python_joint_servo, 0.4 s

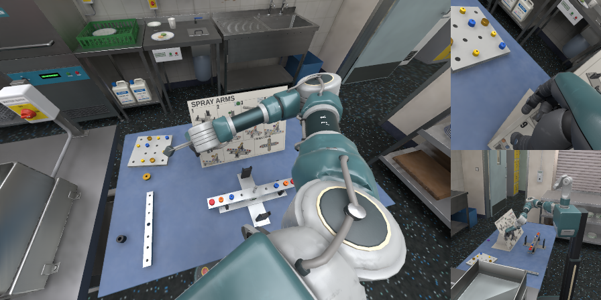R joints 82 57 -103 128 -146 74 -90, 481 -150 140, 3 0 -100, 99 -12 3, 16, tips 15 25 125, 15 69 125, 6 44 74, -10 40 66, -21 39 60. Torso joints 800. Base. Head -35 54. Camera 112 -46 651, 48 -33 -81, -57 -82 0
arm.servo_j([1.434, 0.997, -1.801, 2.233, -2.548, 1.287, -1.568])
arm.gripper.move(0.016)
arm.move_thumb(0.015, 0.025, 0.125)
arm.move_index(0.015, 0.069, 0.125)
arm.move_middle(0.006, 0.044, 0.074)
arm.move_ring(-0.010, 0.040, 0.066)
arm.move_little(-0.021, 0.039, 0.060)
torso.move(0.800)
base.move(0.000, 0.000, 0.000)
head.move(-0.607, 0.949)

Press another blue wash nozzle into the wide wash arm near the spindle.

arm.servo_j([1.411, 0.739, -1.750, 2.030, -2.506, 1.437, -1.422])
arm.gripper.move(0.017)
